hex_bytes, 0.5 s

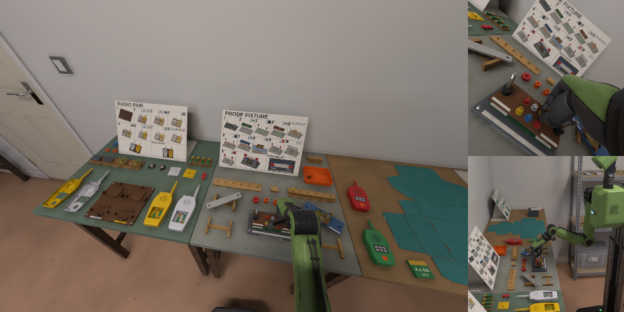R 177 641 329, 0 100 4, 7 -4 100, 0, tips 15 36 124, 17 56 125, 6 44 69, -10 41 61. Base. Camera 699, 0 69 73, 100 0 0

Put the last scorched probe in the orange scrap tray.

7FF8066EC800800800FFF7FE7DC8117F98238168028037BC80080D7CB800800800
